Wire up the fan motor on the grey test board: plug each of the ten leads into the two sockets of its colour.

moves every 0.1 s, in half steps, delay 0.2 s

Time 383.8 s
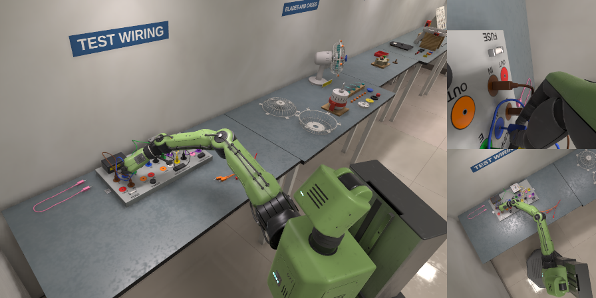C538 R410725494437569535447494415001t517535624i516557625m506545562r490543556e513665474

R500508498500502500500
R500508500500502500500
Rt501515495i502485494
R500504500t502518494i503482493
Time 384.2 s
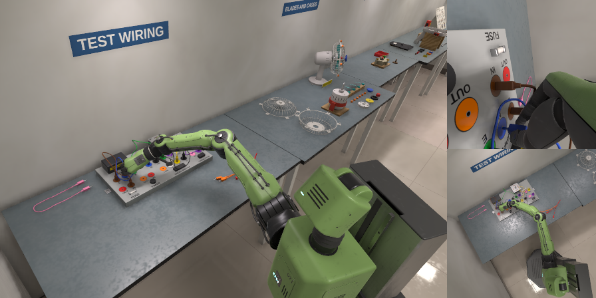C538 R410726494438569536445494417000t515536624i516558625m506545562r490543556e513665474

Rt502520492i504479491
Rt503523491i505477490
R500504500500500498500t503527488i505473487
R500508500505500497500
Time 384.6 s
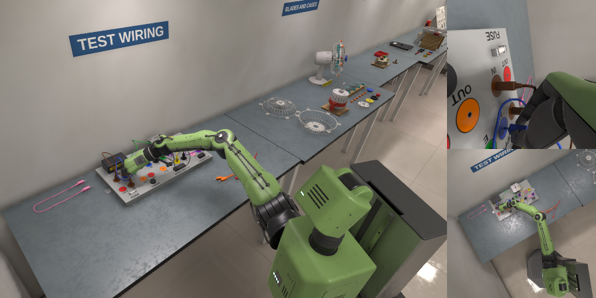C538 R410726494438569537445494417000t515536624i516557625m506545562r490543556e513666474

R499512498507500498500
R500514498504502499500
R501514502502506499500
R501518502500508498500
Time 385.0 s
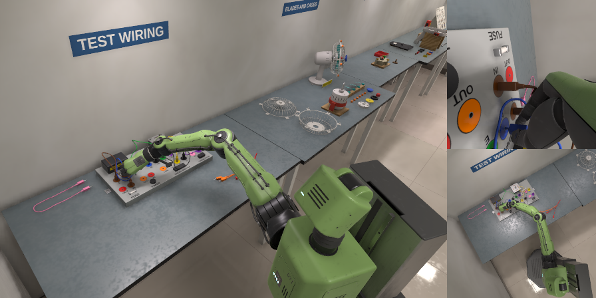C538 R410727494439569539444497417000t514537624i516557625m506545562r490543556e513665474

R500522502500506498500
R501522504500506500500
R500520506
R502520507
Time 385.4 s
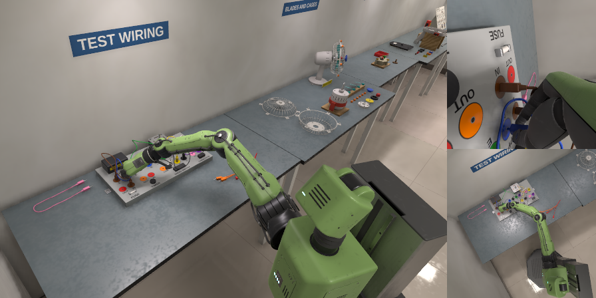C538 R410728494441569542441498419000t512537623i516558625m506545562r490543556e513665473

R504520507499498496500
R505520505
R501520502500500498500
hold
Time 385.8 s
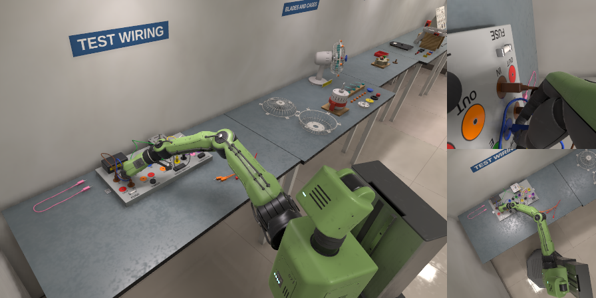C538 R410728494441569542440497420000t511538623i516558625m506545562r490543556e513665474

hold
R499510504
R497502503498498500500t506518493i503480491m500500502r500499502
R497500503t505505498i501494497m500499505r500497506
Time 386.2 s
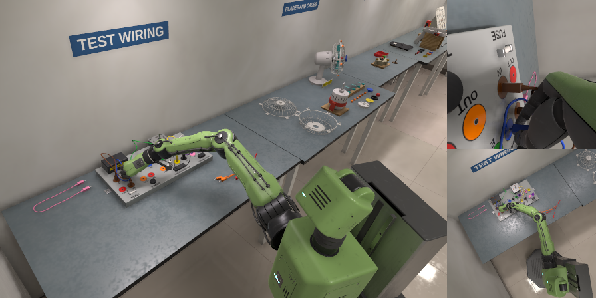C538 R410729494441569542440497420000t510538623i516558625m506545562r490543556e513665474

R497500503500498500500t503495501i499504500m500499510r500498506
R498490501500494502500t503495501i499505501m500499506r500499506
R498480501498490501500t503495501i499505501r500499506
R500474502498488501500i499504500m500500502
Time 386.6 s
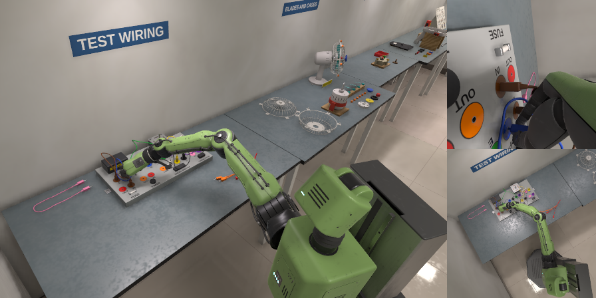C538 R409728494441569541441497419001t513535624i516558625m507544567r490541561e513665474

R502472500497490503500t501499500i500501500r500500502
R502482500500494502500t499500500m500500502
Rm500500502
Ri500499500
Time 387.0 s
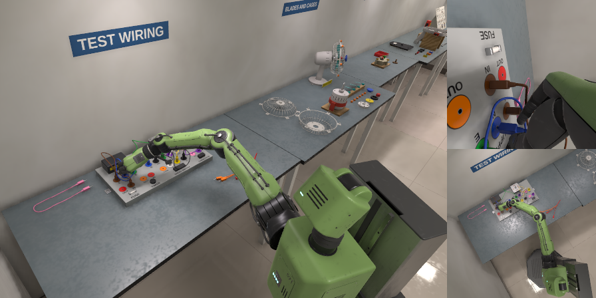C538 R409723494436569534447494415008t516531624i515563625m507543572r490540566e513664474

hold
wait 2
R500498500500498500500t500505500i500494500
R502498499
Rt500505500i501494500
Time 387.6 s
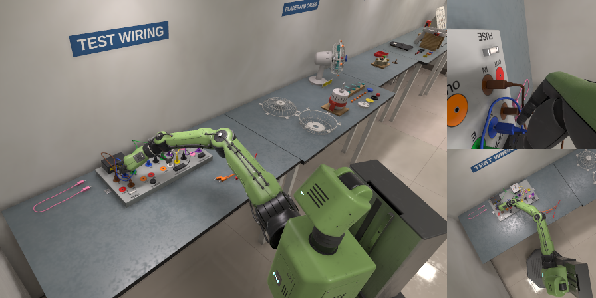C538 R409723494436569534448494415007t515531624i515562626m507543574r490540566e513664473

Rt500505500i501493500
R500500500500500500500t500505500i501494500
Rt500503500i500497500
R500502500t501510496i502489495m500500499r500500499
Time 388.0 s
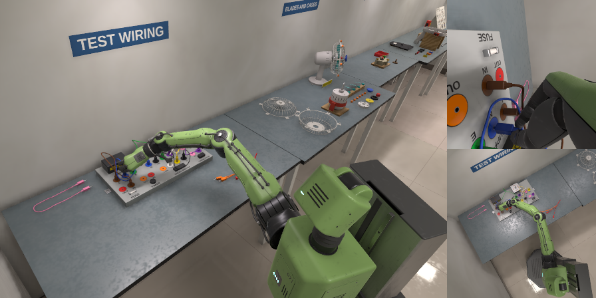C538 R409722494436569533449494414000t515536625i516555626m507543574r490540566e513664474

R500506500500502500500t502523491i504476490m500500497r500500497
R500510500500504500500t504531486i506469484
R500514500500504500500t504530487i506469485m500500497r500500497
R501518502500506500500m500500497r500500497
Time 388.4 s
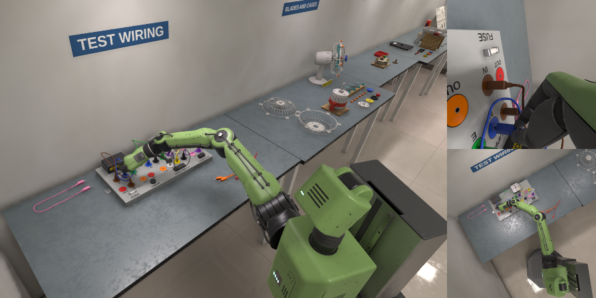C538 R409723494436569534448494415000t514538624i517553626m507543572r490540564e513664474

R501522504m500500497
R501524502499504498500t505526489i505473487m500500497r500500497
R501526504499504498500t504521492i504478491m500500497r500501497
R502528507499504498500t504516495i503484494
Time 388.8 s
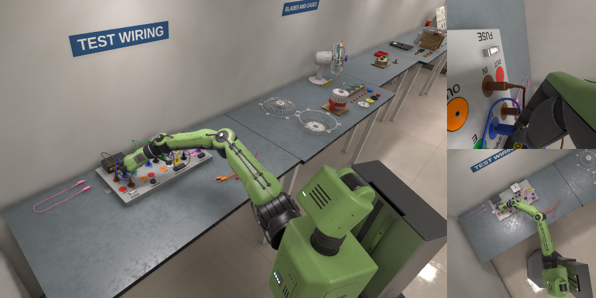C538 R409723494436568536446494416000t512539624i516552626m507543568r490540561e513665474

R502530509499504498500t504510497i502490496m500501499r500501500
R502530507m500500502r500500502
hold
hold
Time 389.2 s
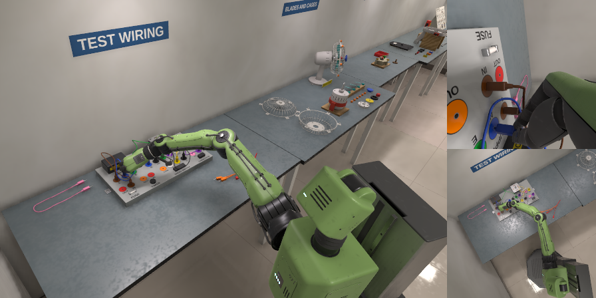C538 R409723494437567538444493418000t513537625i517552626m507544566r490542559e513665474

Rt504513496i502489496m500500502r500500502
Rt504514496i502488496r500500501
Rt504516495i502487495
R504528507499500496500
R507528506499496496500t504518495i503484494m500500499r500500499
R508528502499494496500
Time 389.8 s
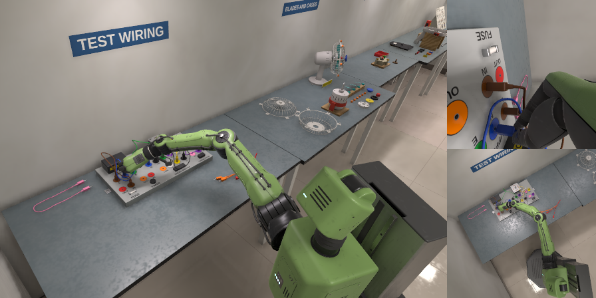C538 R409723493437568538444494418000t512537625i516552626m507544569r490541561e513665474

R508528502497496497500t505518494i504480492m500500498
R506524501499498498500
R505526505t503515495i501487495r500500499
R502526507499504498500t504511497i502490497r500500501
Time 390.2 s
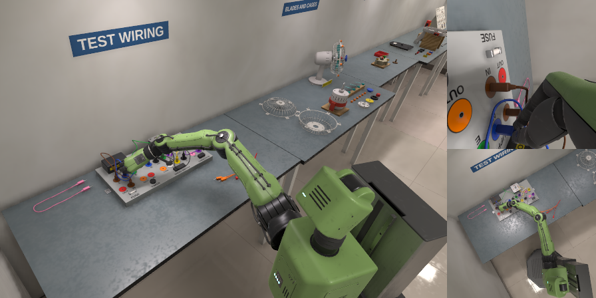C538 R410724493436568535447494416000t513538625i518552626m507544568r490541560e514666474

R501526504499506498500m500500501
hold
Rt504513496i502488496m500500502
R503526505499500496500t504515495i502487495m500500501
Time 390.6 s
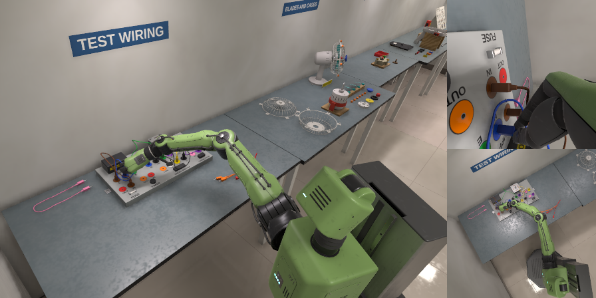C538 R410724493436568536445493417000t512538625i516552626m507544568r490541561e514666474

Rt504516495i502486495
Rt505517494i503485494m500500499r500500499
R503526505499500498500t504518494i503483493
Rt504519494i503482493
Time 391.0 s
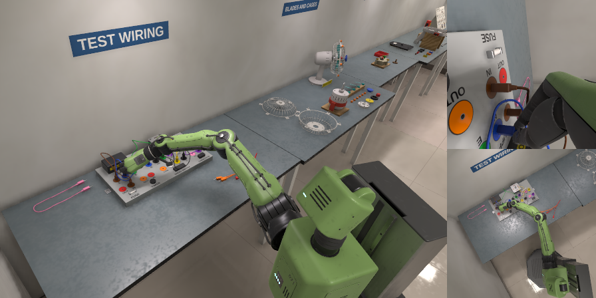C538 R410724493437568537445494416000t512538625i516552626m507544569r490541561e513666474

Rt504520493i502481492m500500499r500500499
Rt503521492i501480491m500500498
Rt503519493i501484493
R503526505t504513496i502489496m500501500
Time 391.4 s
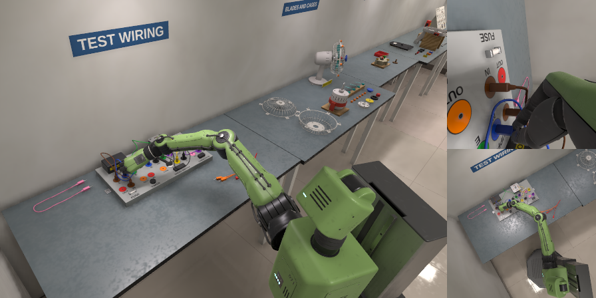C538 R410724493436568536445494416000t513537625i518551626m507544568r490541560e514666474

R503524505t504511497i501490497m500500501r500500501
R501518504497498497500t500506498i496495498m500500503r500500502
R497504503t502497499i498506500m500499505r500499504
R495502503t502491499i497518501m499500506r500499505
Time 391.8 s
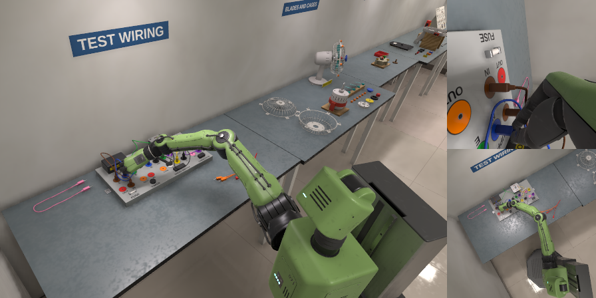C538 R410724493436568536445494416000t513537625i518552626m507544567r490541560e514666474

R499500504t502490499i497520500r500499504
Rt501490499i498514497
R502498499500498500500t501496500i500504498m500500501r500500501
R505494497496494499500t500499500
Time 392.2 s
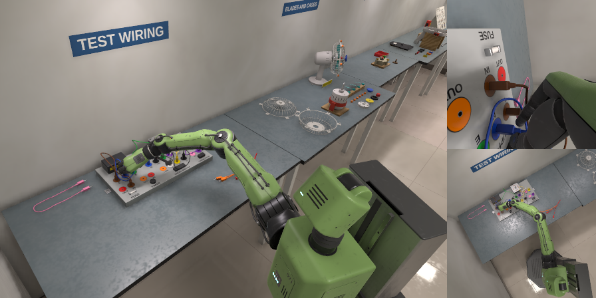C538 R409724494437569535446493416009t515530624i515564627m506544573r490540565e513665474

R507488496493490496500i500499501
R516478492489484493500t500501500
R525466490485480492500
R526450486481478495500
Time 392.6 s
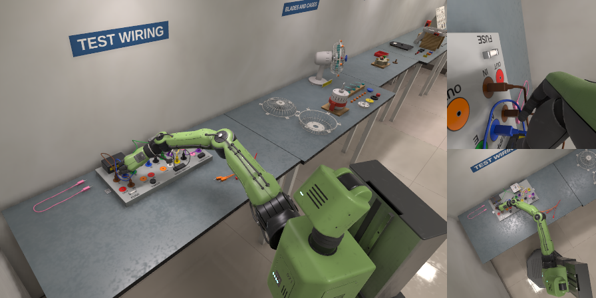C538 R410723493436571530449491414015t515525624i515568625m506544574r490540566e513665474

R525438483477478501500
R523434483479480503500
R523432481481480503500
R527426467483474502500
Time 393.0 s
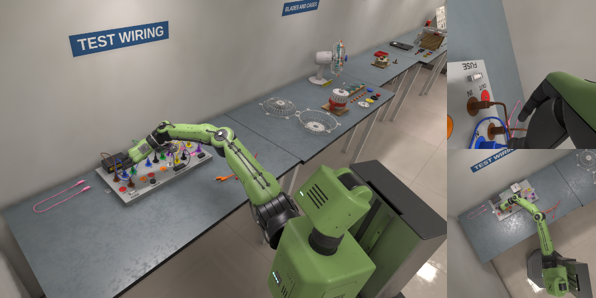C538 R415712490435575510464480409015t515526624i515568626m506544574r490540566e513663473

R532422452484466500500
R540436440484462498500
R542458432485462494500
R538478437487466493500
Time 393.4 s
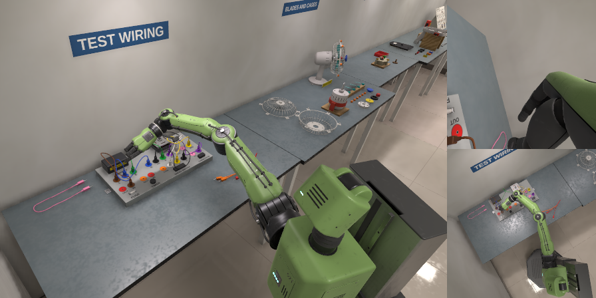C538 R421696482434574487482467407015t515526624i515568626m506544574r490540566e513659473

R531490450492474492500
R519498472495484495500
R507500489
hold
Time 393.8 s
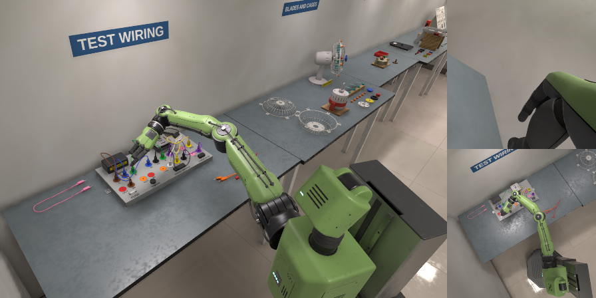C538 R429690468444575464503459409015t515526624i515568626m506544574r490540566e513657473

hold
B501500500
B507500500
B520500500
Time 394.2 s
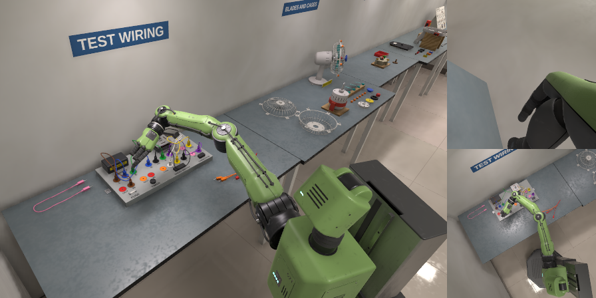C538 R430690467445575462505459409015t515526624i515568626m506544574r490540566e513657473

B534500500
B545500500
B554500501
B558500500
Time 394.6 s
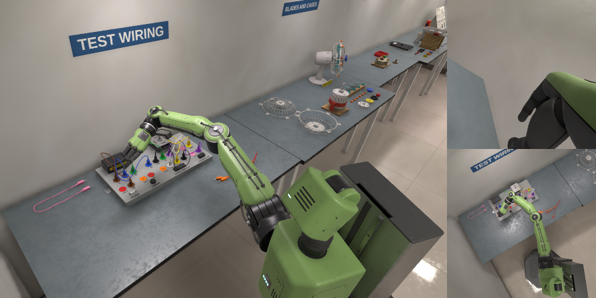C538 R420690464445575462505458409015t515526624i515568626m506544574r490540566e505657470

B559500500
B557500500
B551500500
B540500500
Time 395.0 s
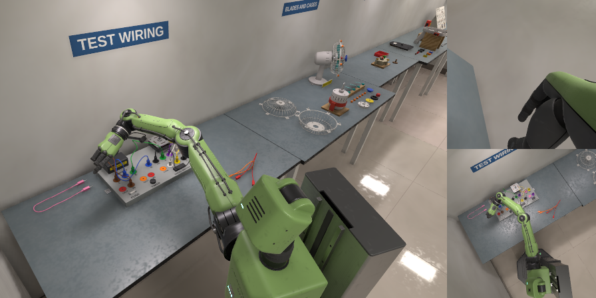C538 R396690455445575462505458409015t515526624i515568626m506544574r490540566e482657462

B528500500
B514500500
B503500506
B499500520
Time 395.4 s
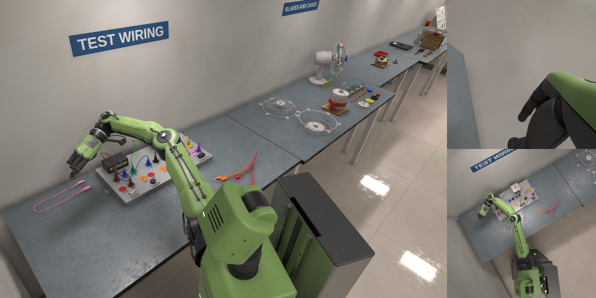C538 R380690450446575463505459409015t515526624i515568626m506544574r490540566e464657456

R502498499 B499500538
R495500495 B500500553
B500500560
R499500496 B500500559
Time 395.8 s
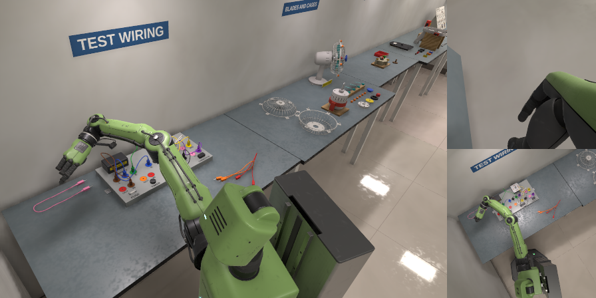C538 R373690438448575458513458410015t515526624i515568626m506544574r490540566e457657452

B500500550
R502500500 B501500536
R501500502 B501500518
R501500504
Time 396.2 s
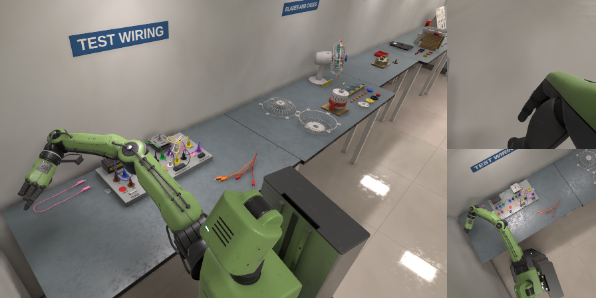C538 R359690409456575450528459413015t515526624i515568626m506544574r490540566e440657437

R503498505
R501498502
hold
hold
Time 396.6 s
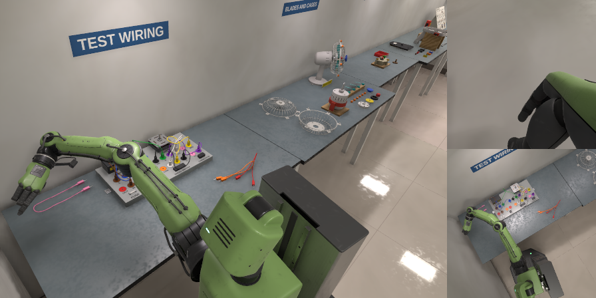C538 R358690407457575449529458414015t515526624i515568626m506544574r490540566e436657434

hold
R500504516498508491500
R500510535497518481500
R494520550494530474500
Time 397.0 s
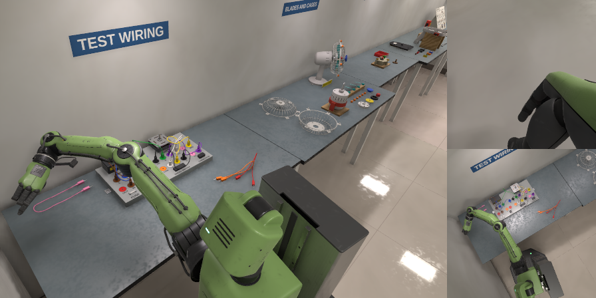C538 R358690407457575450528458414015t515526624i515568626m506544574r490540566e437657434

R484528558493540471500
R465534557494548476500
R448538553498554485500
R433540547500556494500
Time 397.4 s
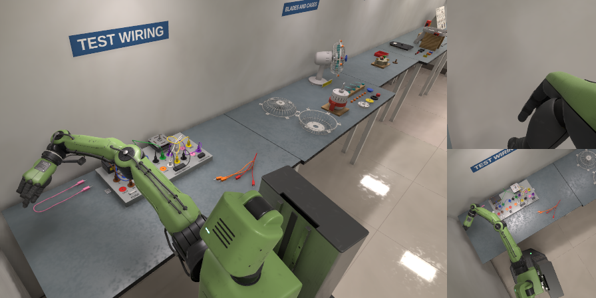C538 R356695419461581456497451413015t515526624i515568626m506544574r490540566e437661435

R423538545504558501500
R421534544509558506500
R424528541510554511500
R435522537511550513500
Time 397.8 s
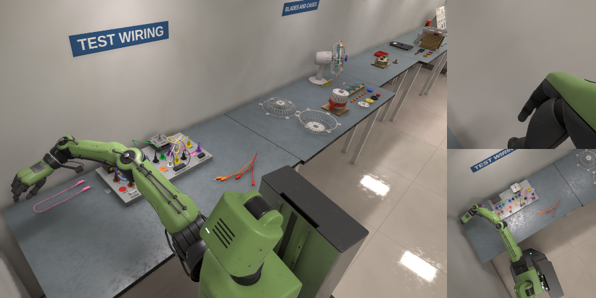C538 R341704430449583476459452422015t515526624i515568626m506544574r490540566e438665436

R446516534511544513500
R458512529512536511500
R469508523512530511500
R477506519510526511500
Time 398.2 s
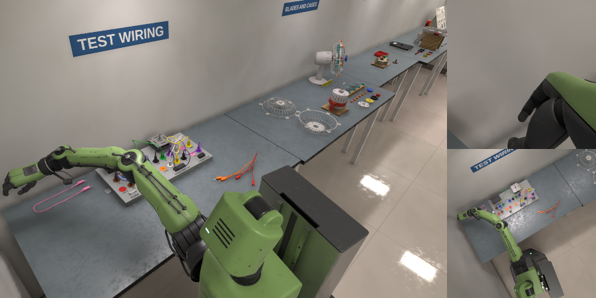C538 R327708439439579502438453437015t515526624i515568626m506544574r490540566e439667437

R482506516508524508500
R484508515509524506500
R486508513509524506500
R492508508507522506500
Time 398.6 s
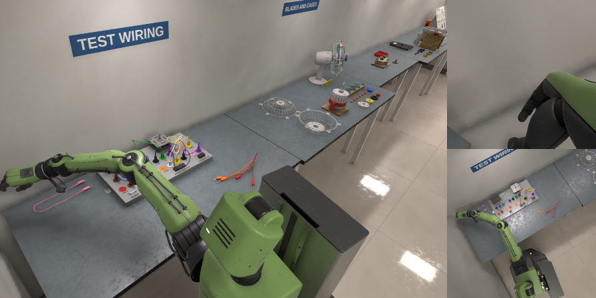C538 R323710444436574520429453447015t515526624i515568626m506544574r490540566e439668437

R497510505507522506500
R500510502507520506500
R500508500507518504500
R502504499507514504500
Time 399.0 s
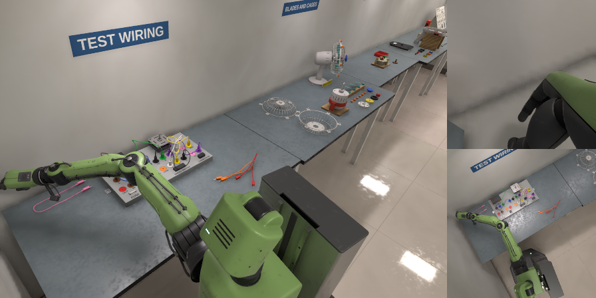C538 R321712447438570535423452458015t515526624i515568626m506544574r490540566e439670437

R503500497505514503500
R503498497505516503500
R504498499507518504500
R508496502509520504500
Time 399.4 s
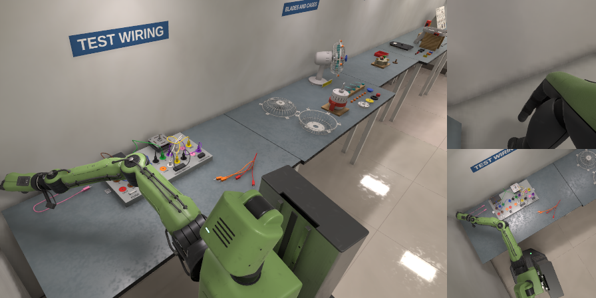C538 R322713447440566545420452465015t515526624i515568626m506544574r490540566e440671438

R513494505509522504500e505510503
R518498511508522502500e501510502
R521500514508524502500
R524502518508526500500
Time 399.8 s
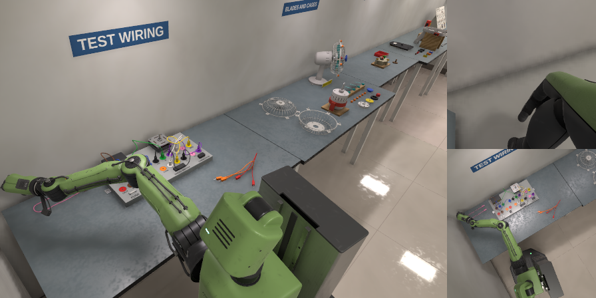C538 R324712448447561558416451475015t515526624i515568626m506544574r490540566e440673438

R527504523508528500500
R532506529509532498500
R541508535507536496500
R553512542508542492500
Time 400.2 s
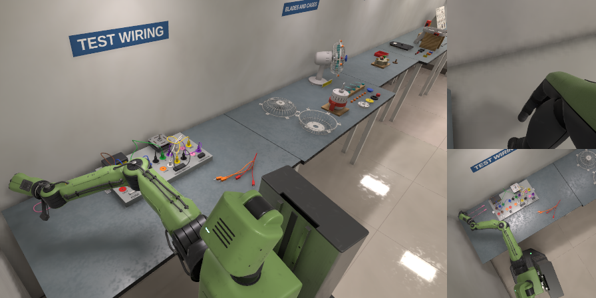C538 R330712454460558571413452490015t515526624i515568626m506544574r490540566e441676438

R567512547507548489500
R575514547501554486500
R578516544498556483500
R576520535491554479500
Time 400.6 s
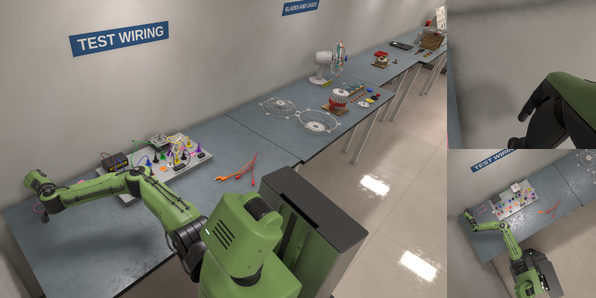C538 R343715463490555583411458517015t515526624i515568626m506544574r490540566e442684437

R571520528485550476500
R559520521481544477500
R543520517477536478500
R527518515478526482500
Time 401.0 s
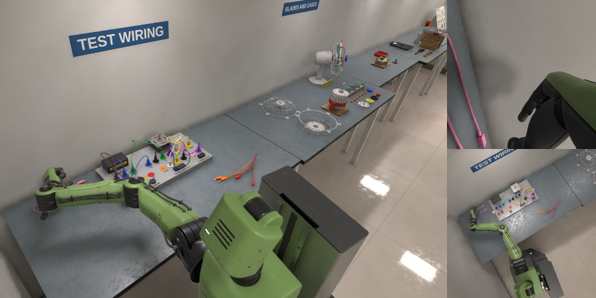C538 R360720470531560574420475554015t515526624i515568626m506544574r490540566e439693433

R517514513481516487500
R509508506489508493500
hold
hold
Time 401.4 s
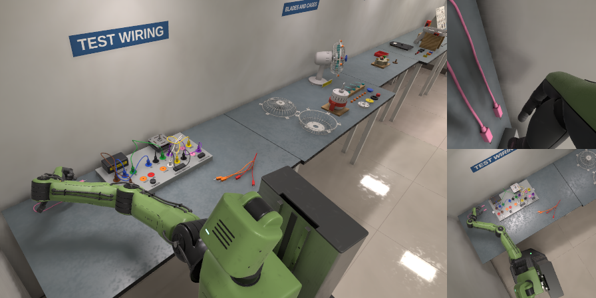C538 R367724472550566556428495570015t515526624i515568626m506544574r490540566e434696427

hold
R506518508499500496500
R515538514500502492500
R515550514500502492500
R512550511499500496500
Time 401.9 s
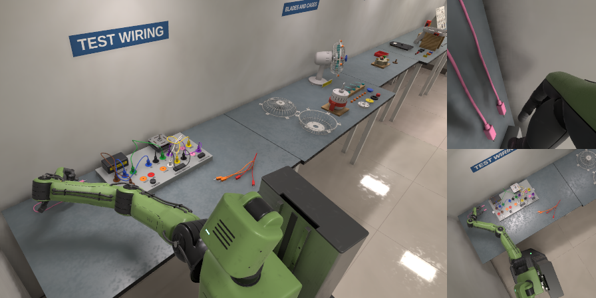C538 R368727473552565556429497570015t515526624i515568626m506544574r490540566e434696426

R507540506499500498500
R504528501
R502514500
hold
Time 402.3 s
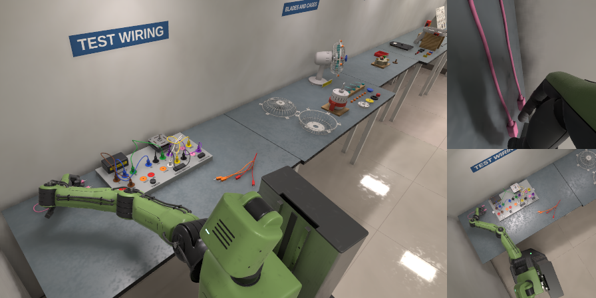C538 R370736475555563555429500571015t515526624i515568626m506544574r490540566e435700425

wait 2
Rt500504500i500495500
hold
Ri500494500
Rt500504500i501494500
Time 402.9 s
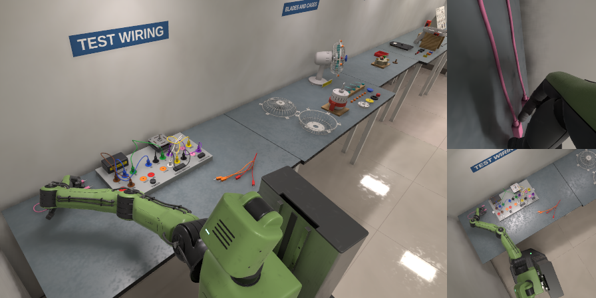C538 R370738476555563555429500571014t515527624i515567626m506544574r490540566e435700425

Ri501494500
Rt500503500i501494500
Rt499504500i500494500
Ri500494500
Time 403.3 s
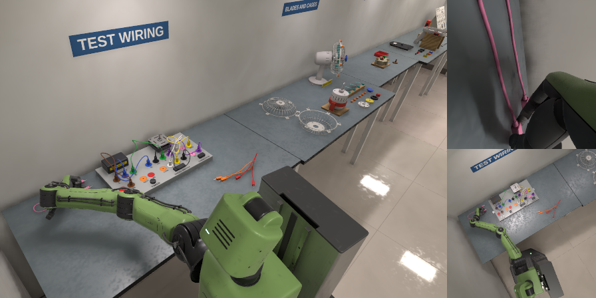C538 R370738476555563555429500571005t515532624i516560626m506544574r490540566e435700425

Rt500504499i501494498
Rt502514495i503484493m500500497r500500498
Rt503524490i505475487r500500497
Rt504527488i505474486m500500497
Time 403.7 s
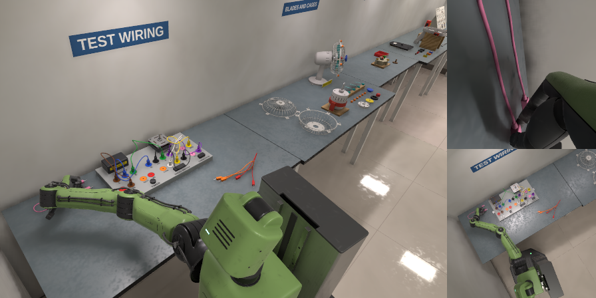C538 R370737476554563555429500570002t515533625i516556627m506544574r490540566e435700425

Rt504528488i505474487m500500497r500500497
Rt504527489m500500497r500500497
Rm500500497
Rm500500497r500500497
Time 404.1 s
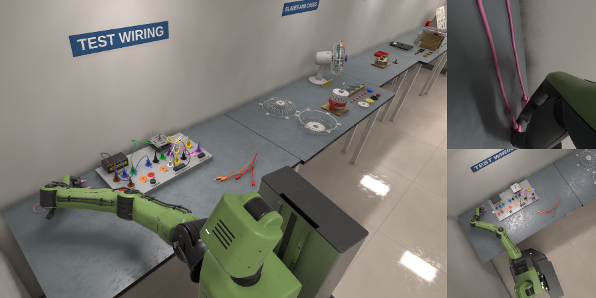C538 R370738476555563555429500571000t515534624i516555625m506544571r490540563e435700425

hold
Rm500500497r500501497
hold
Rm500500497r500501498
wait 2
